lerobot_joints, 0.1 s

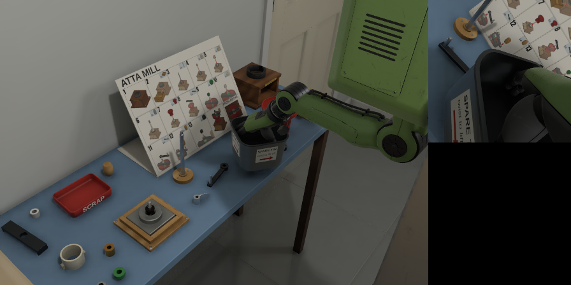R joints -9 1 99 -57 -23, 419 -181 81, -2 -26 -97, 94 32 -11, 96, tips 20 -12 123, 22 122 115, 4 122 121, -10 40 66. Torso joints 911. Base. Camera -174 643 861, 54 -58 -61, -72 -70 2
{"j1.pos": -8.9, "j2.pos": 1.3, "j3.pos": 98.8, "j4.pos": -56.7, "j5.pos": -23.4, "grip.pos": 100, "thumb_x.pos": 20.1, "thumb_y.pos": -11.6, "thumb_z.pos": 123.2, "index_x.pos": 22.1, "index_y.pos": 121.9, "index_z.pos": 114.8, "middle_x.pos": 4.3, "middle_y.pos": 122.4, "middle_z.pos": 121.3, "ring_x.pos": -9.9, "ring_y.pos": 40.2, "ring_z.pos": 66.5, "t1.pos": 911.2, "forward.pos": 0.0, "left.pos": 0.0, "turn_left.pos": 0.0}

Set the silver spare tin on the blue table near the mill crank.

{"j1.pos": -8.8, "j2.pos": 1.2, "j3.pos": 97.5, "j4.pos": -55.2, "j5.pos": -23.4, "grip.pos": 100, "thumb_x.pos": 20.6, "thumb_y.pos": -31.9, "thumb_z.pos": 112.8, "index_x.pos": 23.8, "index_y.pos": 130.9, "index_z.pos": 108.9, "middle_x.pos": 1.5, "middle_y.pos": 133.8, "middle_z.pos": 115.4, "ring_x.pos": -9.9, "ring_y.pos": 40.2, "ring_z.pos": 66.5, "t1.pos": 911.3, "forward.pos": 0.0, "left.pos": 0.0, "turn_left.pos": 0.0}
